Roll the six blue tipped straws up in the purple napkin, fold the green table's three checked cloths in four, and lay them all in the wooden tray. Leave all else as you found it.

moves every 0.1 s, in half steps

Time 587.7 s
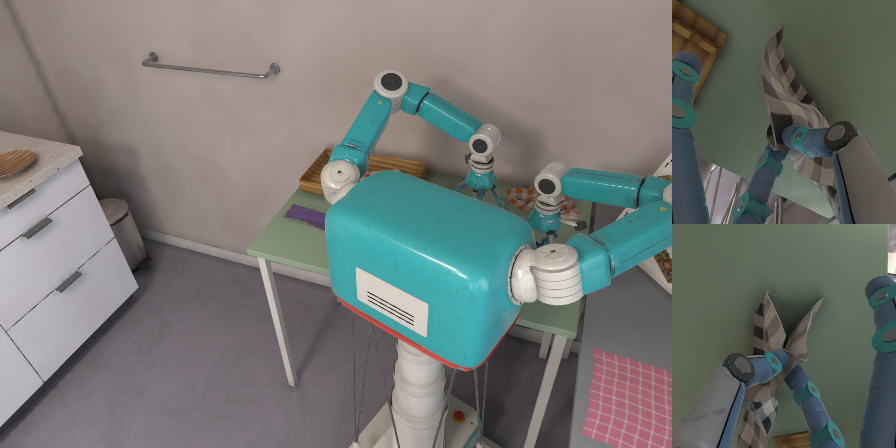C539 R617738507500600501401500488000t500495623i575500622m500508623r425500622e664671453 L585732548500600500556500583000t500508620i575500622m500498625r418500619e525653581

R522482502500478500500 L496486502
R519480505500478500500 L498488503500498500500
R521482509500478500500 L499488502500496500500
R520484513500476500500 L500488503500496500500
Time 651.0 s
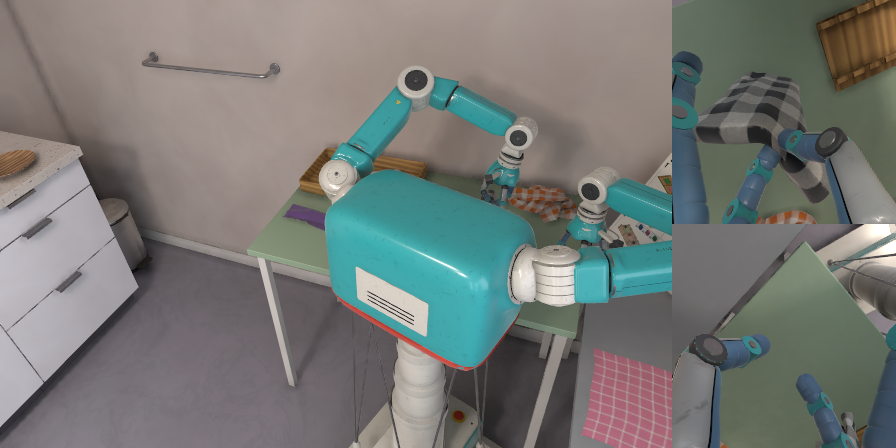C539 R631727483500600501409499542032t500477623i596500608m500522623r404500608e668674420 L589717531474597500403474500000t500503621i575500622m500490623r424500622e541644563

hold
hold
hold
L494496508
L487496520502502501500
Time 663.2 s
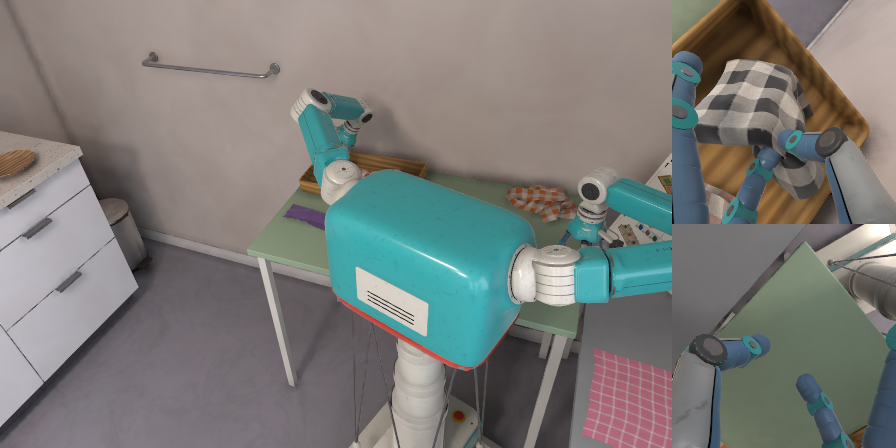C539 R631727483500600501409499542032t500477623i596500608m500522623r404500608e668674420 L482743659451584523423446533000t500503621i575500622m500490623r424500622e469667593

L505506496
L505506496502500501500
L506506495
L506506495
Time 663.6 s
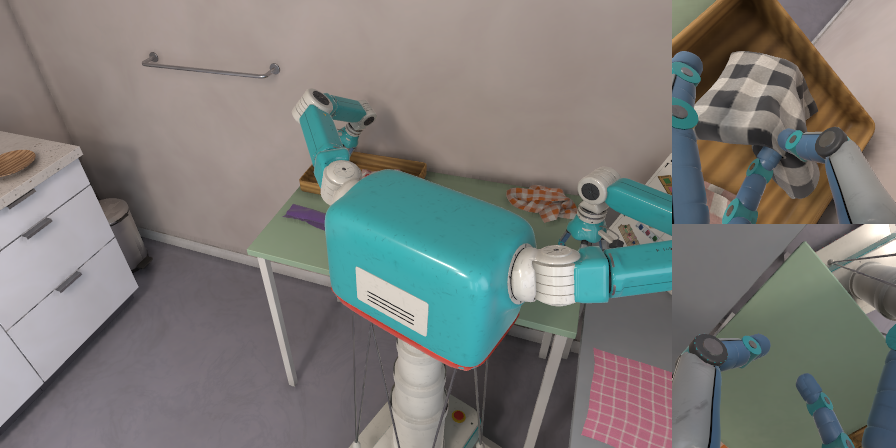C539 R631727483500600501409499542032t500477623i596500608m500522623r404500608e668674420 L483745658450583523423445532000t500503621i575500622m500491623r424500622e470667594

L505506496
L505506496499500502500
L506506495
L506506495502500501500
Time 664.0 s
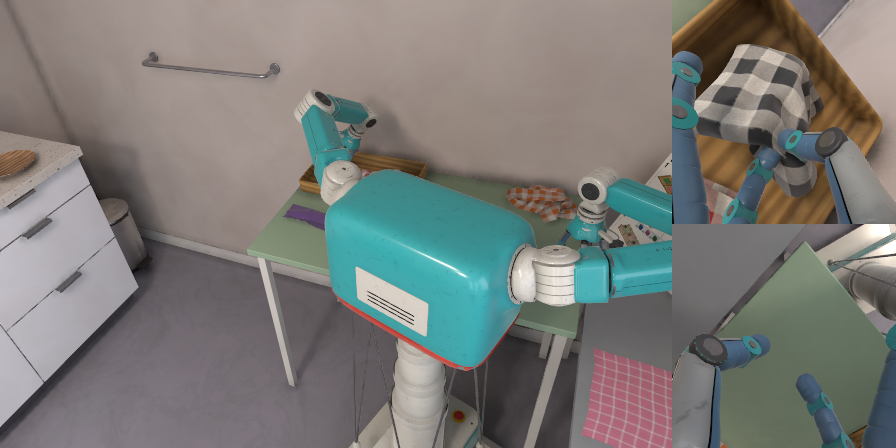C539 R631727483500600501409499542032t500477623i596500608m500522623r404500608e668674420 L485747657449583523423445533000t500503621i575500622m500491623r424500622e472668594

L506504495502500501500
L505506496
L505506496
L506506495
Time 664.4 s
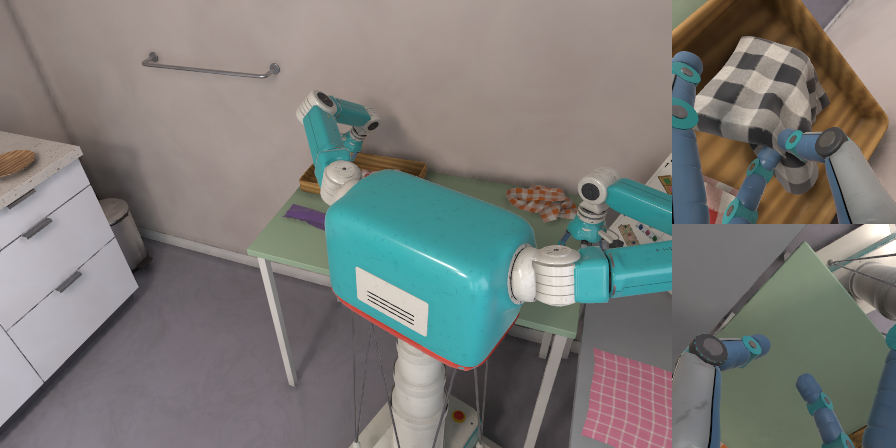C539 R631727483500600501409499542032t500477623i596500608m500522623r404500608e668674420 L486749657449583523424444532000t500503621i575500622m500491623r424500622e473669595

L506504495502500501500
L508504496
L508506496
L505506496
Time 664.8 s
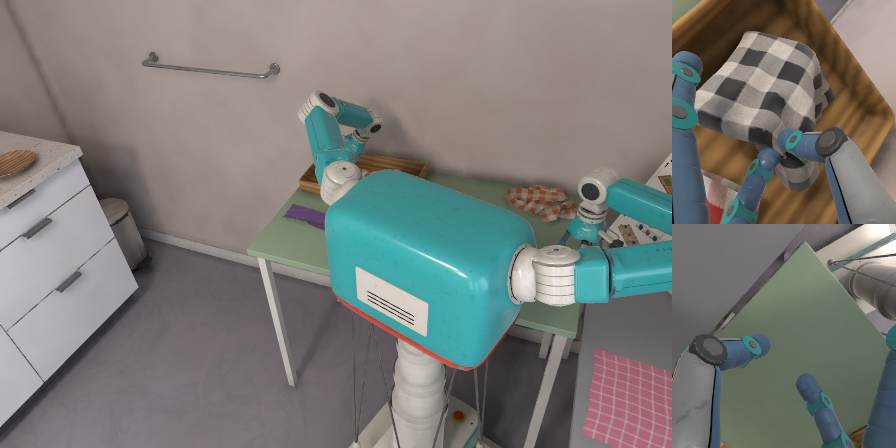C539 R631727483500600501409499542032t500477623i596500608m500522623r404500608e668674420 L488751656449582524424443532000t500503621i575500622m500491623r424500622e474670595

L505504496500500503500
L506504495
L506506495
L506506495
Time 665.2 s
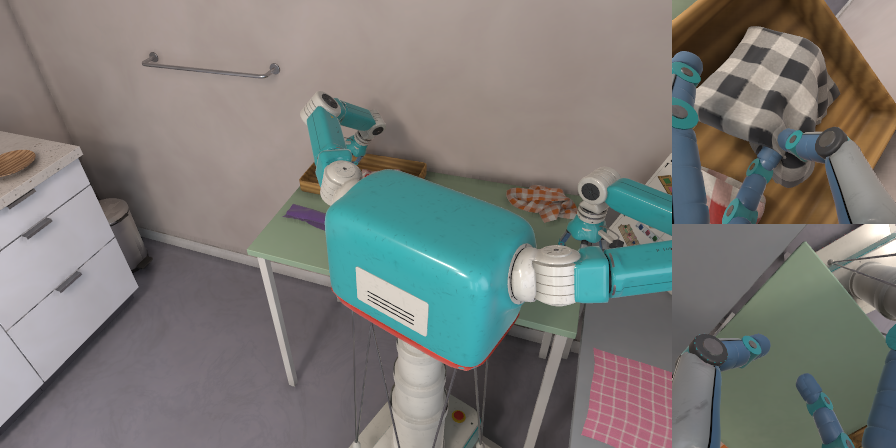C539 R631727483500600501409499542032t500477623i596500608m500522623r404500608e668674420 L489753655447582524425442532000t500503621i575500622m500491623r424500622e476671596

L506504495
L506504495
L506504495502500501500
L508504496
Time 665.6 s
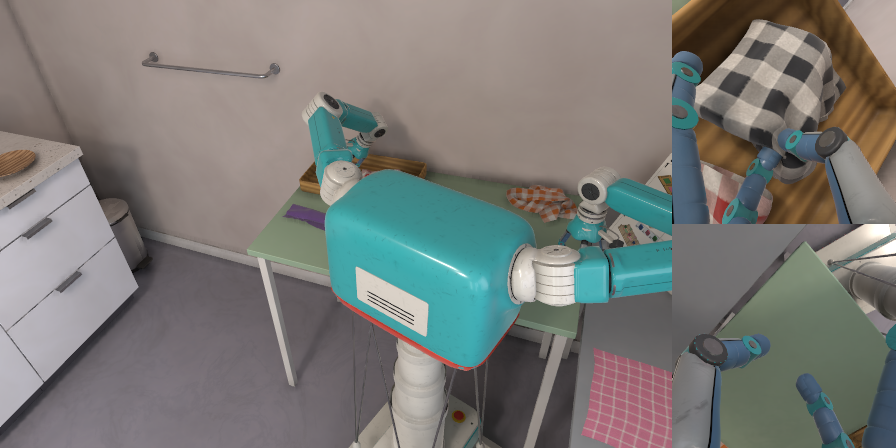C539 R631727483500600501409499542032t500477623i596500608m500522623r404500608e668674420 L491754654447581525425442532000t500503621i575500622m500491623r424500622e477672596

L508504496
L506504495
L506504495
L506506495
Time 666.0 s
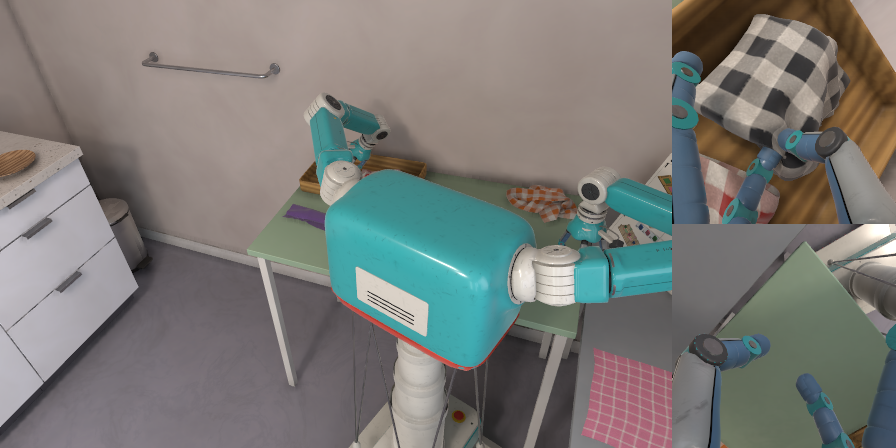C539 R631727483500600501409499542032t500477623i596500608m500522623r404500608e668674420 L492756654447581525425442531000t500503621i575500622m500491623r424500622e479673596

L508506496
L505504496500500503500
L502500497
L501498498500500500500
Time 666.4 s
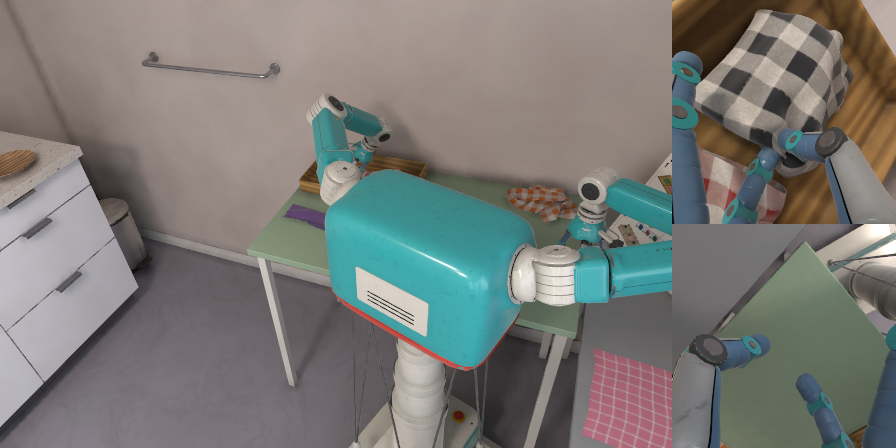C539 R631727483500600501409499542032t500477623i596500608m500522623r404500608e668674420 L494757653446580525426441531000t500503621i575500622m500491623r424500622e480673597

hold
hold
hold
L500498497498500499500
L500500497500500497500
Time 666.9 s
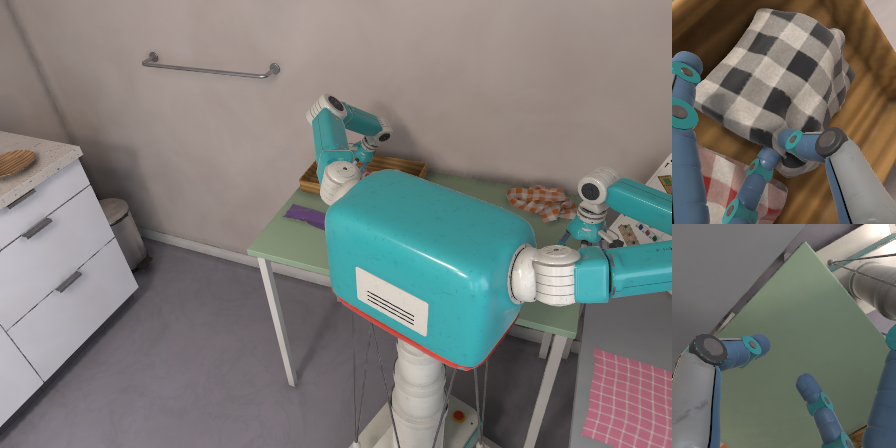C539 R631727483500600501409499542032t500477623i596500608m500522623r404500608e668674420 L494757653447581524425442532000t500503621i575500622m500491623r424500622e480673597

L500504497499500494500
L501506496498500493500
L501506496498500493500
L501506496496500492500
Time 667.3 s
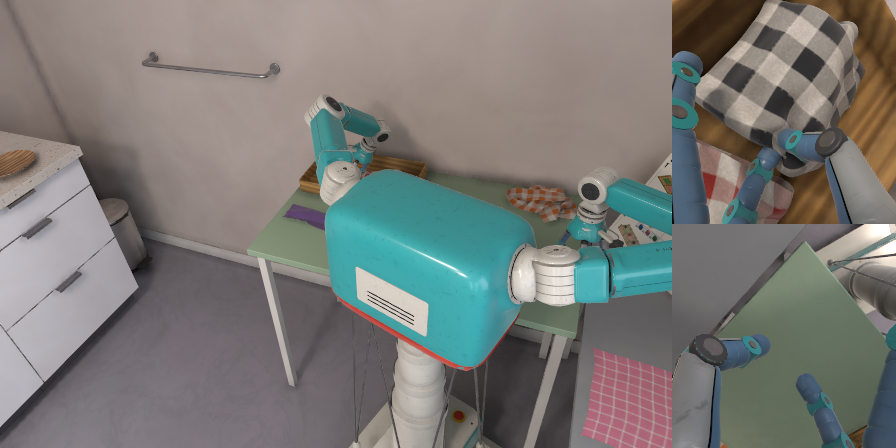C539 R631727483500600501409499542032t500477623i596500608m500522623r404500608e668674420 L495759652451584523422446532000t500503621i575500622m500491623r424500622e479674596

L499506494496500492500
L499506494496500492500
L502506497496500492500
L501506498498500493500
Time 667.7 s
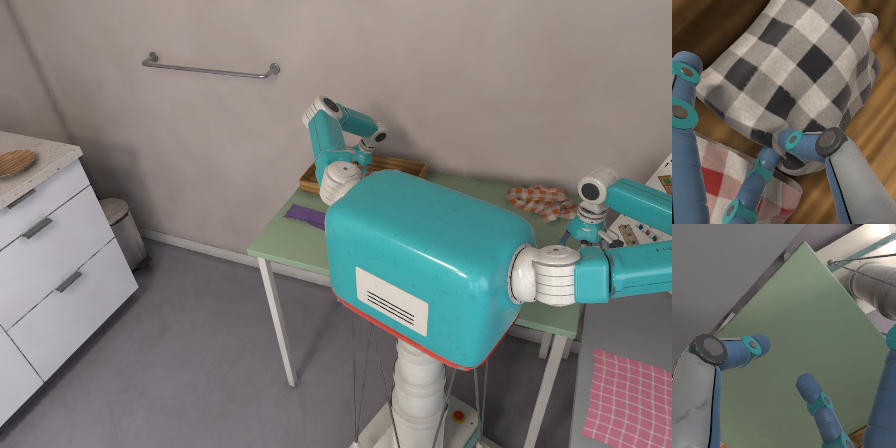C539 R631727483500600501409499542032t500477623i596500608m500522623r404500608e668674420 L495761651456587520420451534000t500503621i575500622m500490623r424500622e477675596

L501506498498500493500e498498499
L501506498497500490500
L503506500497500490500
L500506497496500492500
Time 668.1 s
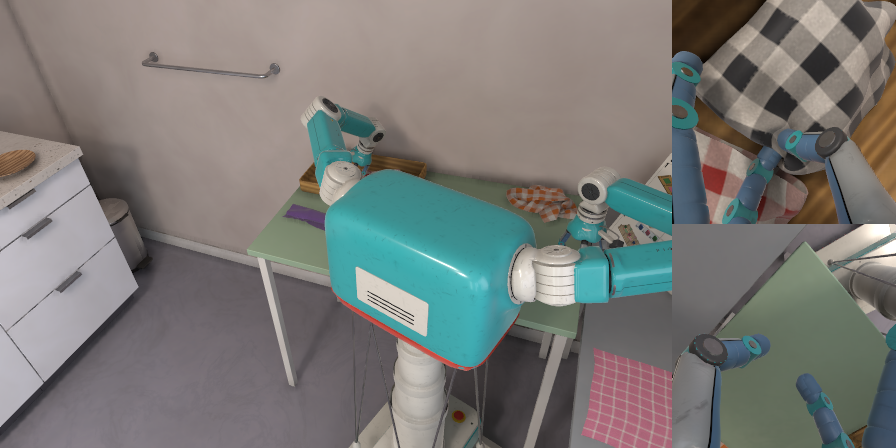C539 R631727483500600501409499542032t500477623i596500608m500522623r404500608e668674420 L496764651462591518416458535000t500503621i575500622m500490623r424500622e476675596

L501504498496500492500
L501504498498500493500
L500504500498500496500
L498502499498500496500
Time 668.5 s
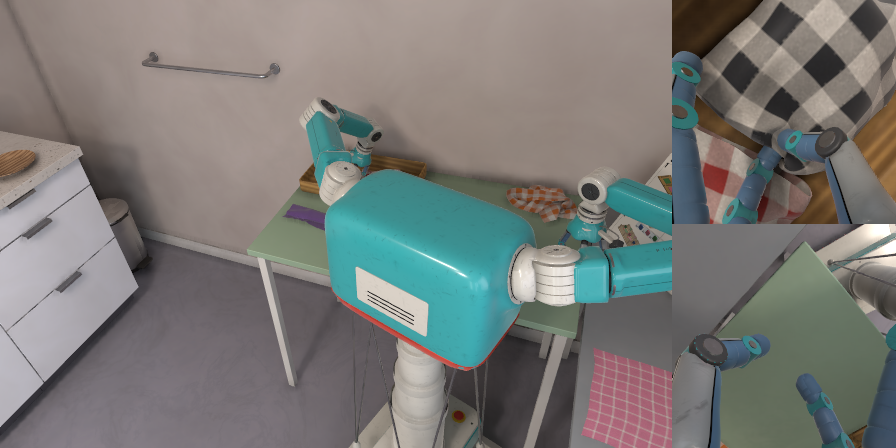C539 R631727483500600501409499542032t500477623i596500608m500522623r404500608e668674420 L496765651465592516415462536000t500503621i575500622m500490623r424500622e475676596

hold
Lm500542455
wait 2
L500492500500500503500
L499486502
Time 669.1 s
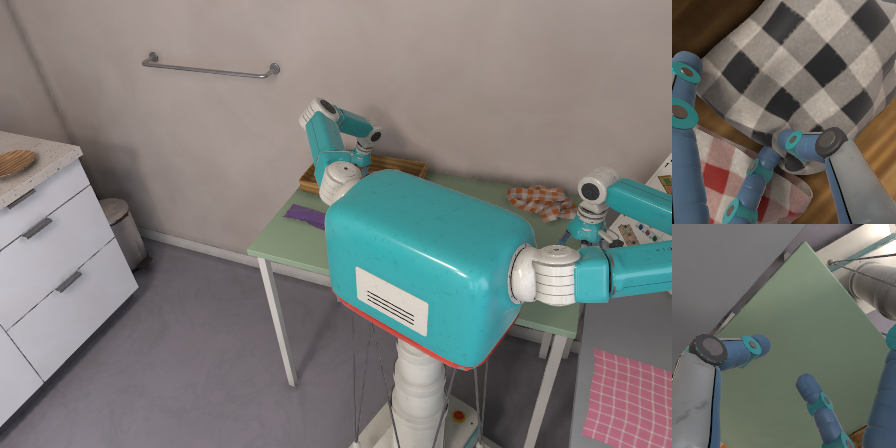C539 R631727483500600501409499542032t500477623i596500608m500522623r404500608e668674420 L496765651466593516414463536000t500503621i575500622m500490623r424500622e474676596

L496480505502500504500
L495476506504500505500
L495472506502500507500
L495468509502500507500
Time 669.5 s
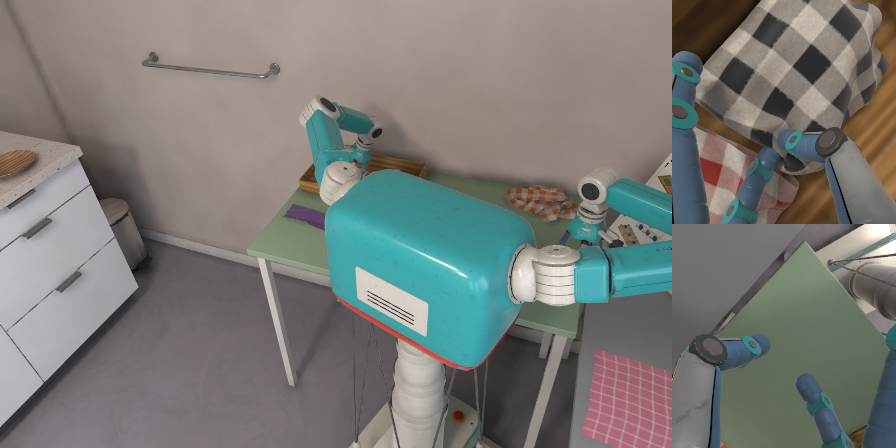C539 R631727483500600501409499542032t500477623i596500608m500522623r404500608e668674420 L495760653462591517416458535000t500503621i575500622m500490623r424500622e475674596

L495468509504502508500
L495470509504502508500
L494470511504500505500
L496472515505500504500
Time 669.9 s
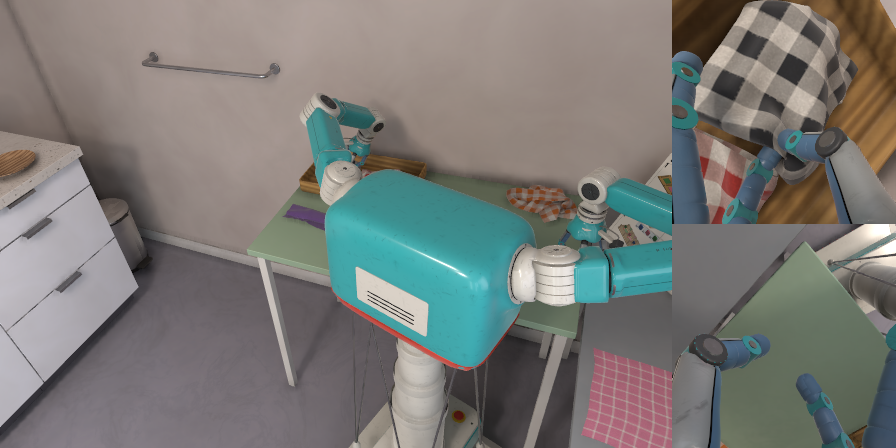C539 R631727483500600501409499542032t500477623i596500608m500522623r404500608e668674420 L494754655458588520418453534000t500503621i575500622m500490623r424500622e475672596

L495476519506502502500
L497478523506502499500
L497476523506502499500
L498478522506502499500
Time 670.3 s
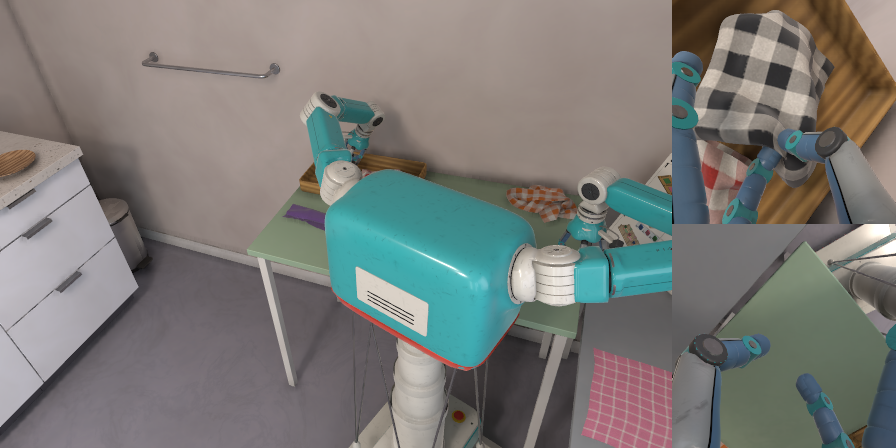C539 R631727483500600501409499542032t500477623i596500608m500522623r404500608e668674420 L494749660458587524419452533000t500503621i575500622m500490623r424500622e476671596

L500486520506500499500
L501494516504500501500
L500506510e514502501
L501512506
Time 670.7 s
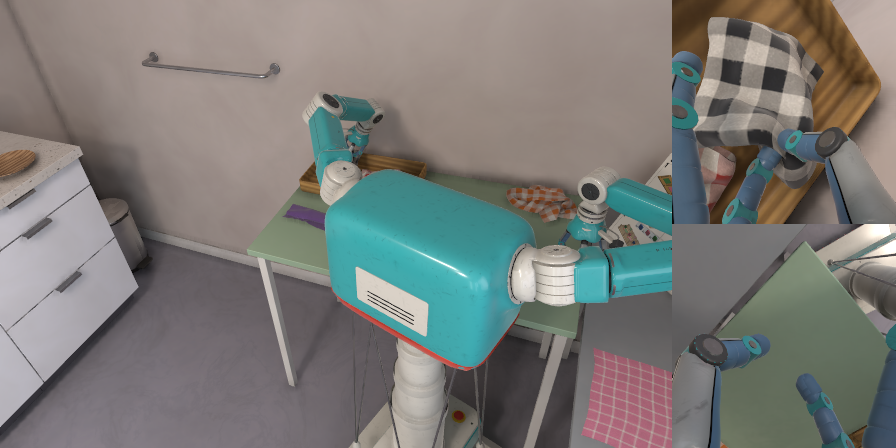C539 R631727483500600501409499542032t500477623i596500608m500522623r404500608e668674420 L494748664458587527419451532000t500503621i575500622m500490623r424500622e478671596

L503512502
L502512501
hold
hold
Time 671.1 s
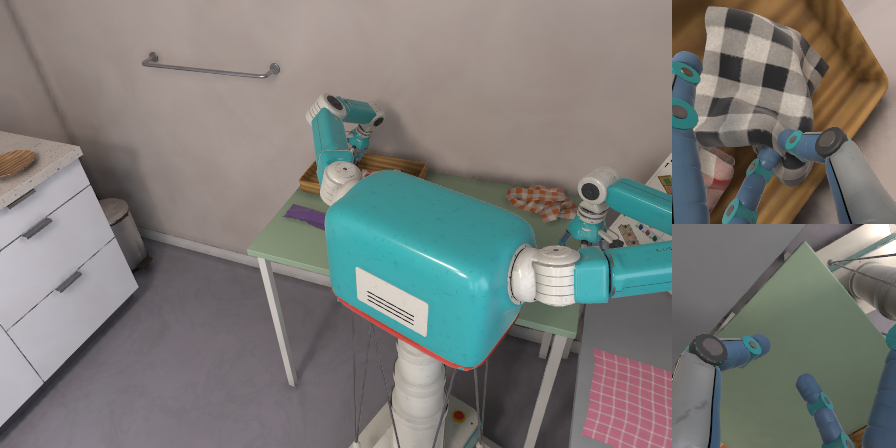C539 R631727483500600501409499542032t500477623i596500608m500522623r404500608e668674420 L495751665458587527419450532000t500503621i575500622m500490623r424500622e480673596

hold
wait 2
L500500497501500498500
L499504494
L499508492
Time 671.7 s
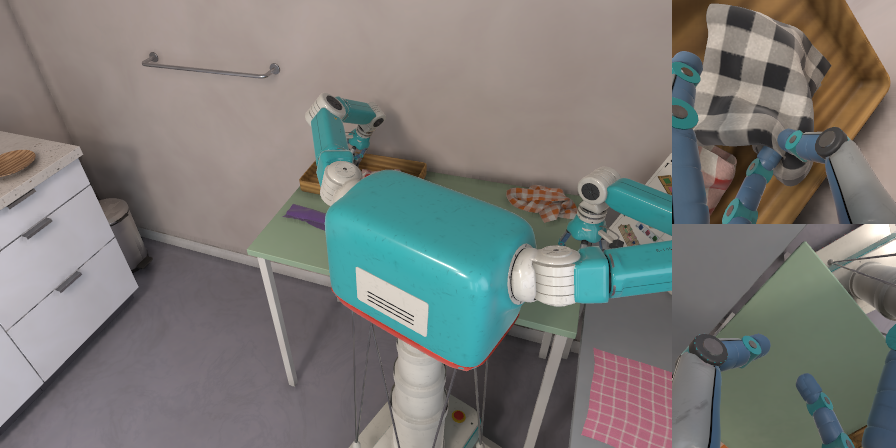C539 R631727483500600501409499542032t500477623i596500608m500522623r404500608e668674420 L495752664458587527419451532000t500503621i575500622m500490623r424500622e479673596

L499512489
L500514487
L500514487
L499512484501502498500
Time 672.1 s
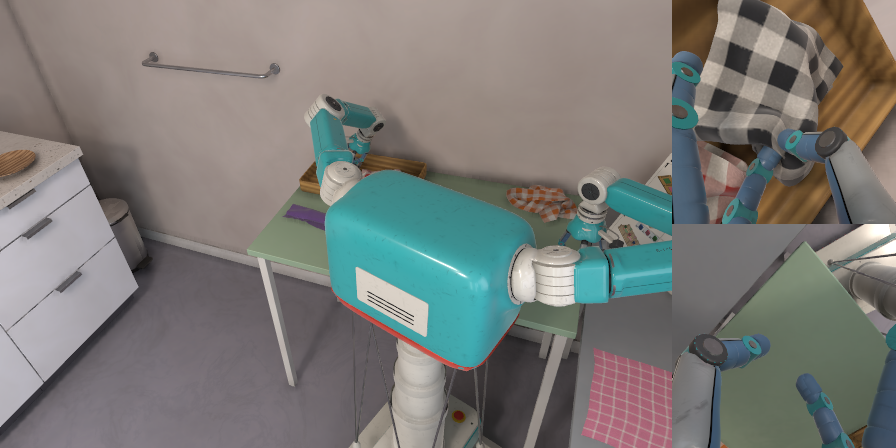C539 R631727483500600501409499542032t500477623i596500608m500522623r404500608e668674420 L495755662458587527419451532000t500503621i575500622m500490623r424500622e478674596

L499510482500502497500
L500508480498500496500
L500510480
L501510483497500498500
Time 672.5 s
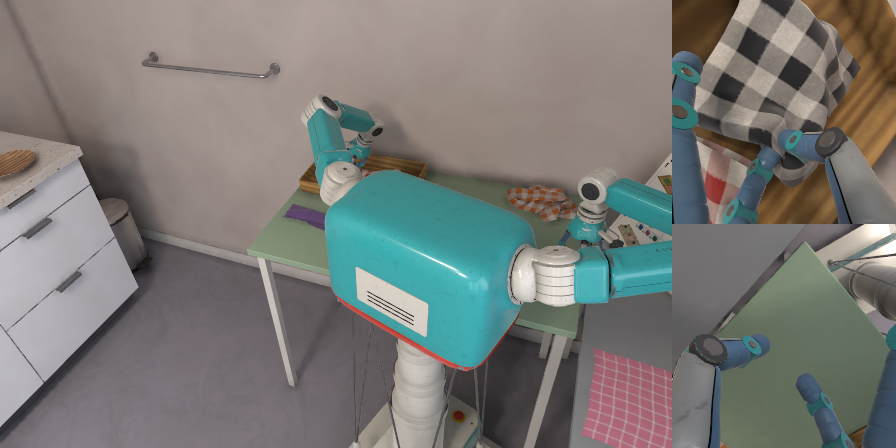C539 R631727483500600501409499542032t500477623i596500608m500522623r404500608e668674420 L495758658460588527418453533000t500503621i575500622m500490623r424500622e476673596

L499510484495500496500
L499510484496500495500
L501512483496500495500
L501510486495498496500
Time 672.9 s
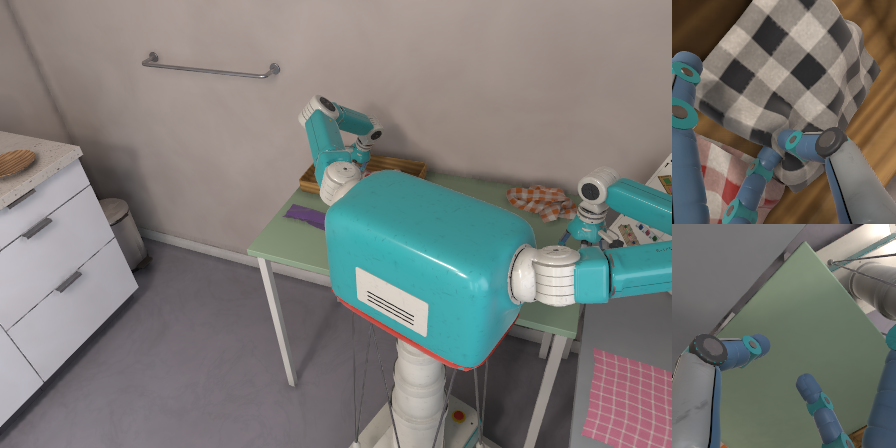C539 R631727483500600501409499542032t500477623i596500608m500522623r404500608e668674420 L495761654463590524417456534000t500503621i575500622m500490623r424500622e474674596

L501508488495498496500
L500506490495500496500
L499504492
L499500494498500499500
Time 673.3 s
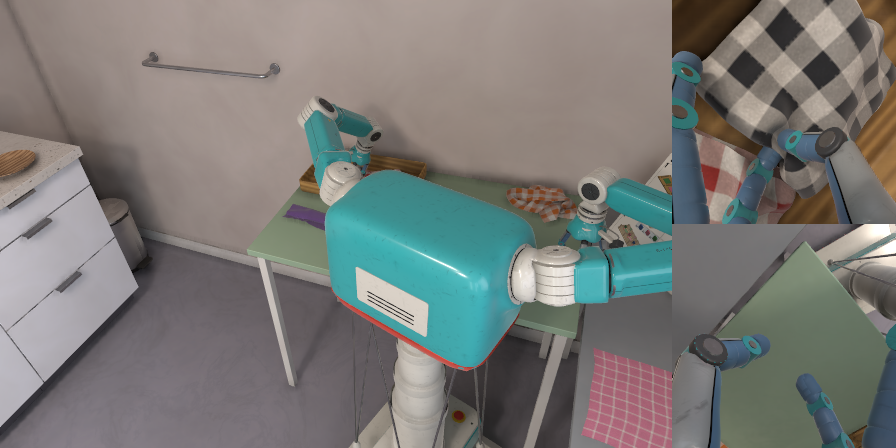C539 R631727483500600501409499542032t500477623i596500608m500522623r404500608e668674420 L496763652465591521416459535000t500503621i575500622m500490623r424500622e473674596

hold
hold
Lt500483486m500535469
Lt500507499m500506494
Lt500515501m500491500
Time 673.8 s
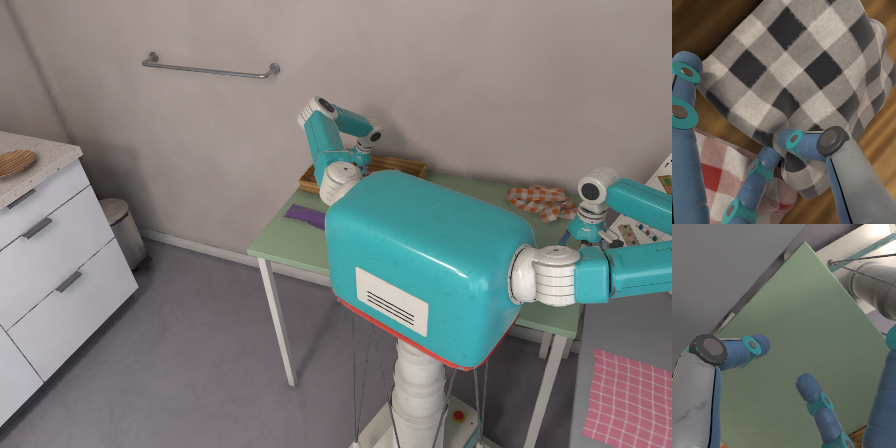C539 R631727483500600501409499542032t500477623i596500608m500522623r404500608e668674420 L496763652465591521415460535000t500504621i575500622m500491623r424500622e473674596

Lt500518502
Lt500518503
hold
hold
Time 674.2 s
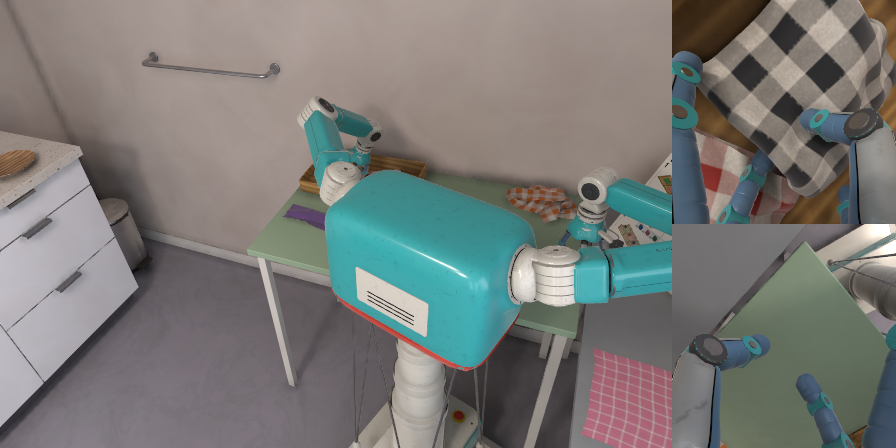C539 R631727483500600501409499542032t500477623i596500608m500522623r404500608e668674420 L496763652465591521415460535030t500526623i575500622m500482623r424500622e473674596

hold
hold
L505494496
L511488496
L518482493
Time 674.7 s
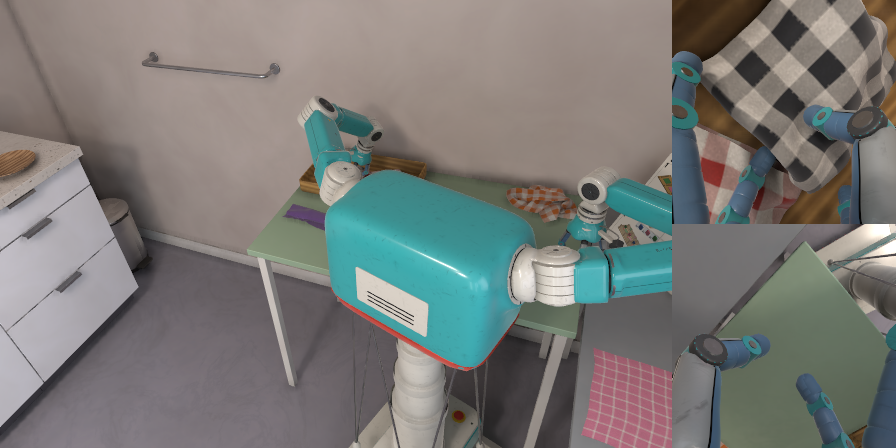C539 R631727483500600501409499542032t500477623i596500608m500522623r404500608e668674420 L496763652465591521415460535033t500528623i575500622m500482623r424500622e474674596

L520476490
L517468491
L516460492
L515458491e501476496
